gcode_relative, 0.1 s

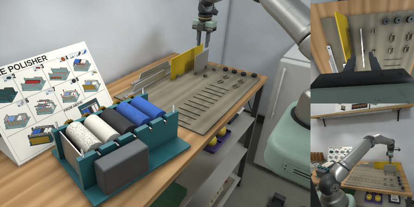R 638 -360 979, 0 0 -100, -100 0 0, 36. Base. Camera 38 812 1408, 52 -68 -52, -79 -61 0

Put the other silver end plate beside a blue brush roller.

G91 G1 X-1.4 Y0.2 Z-12.1
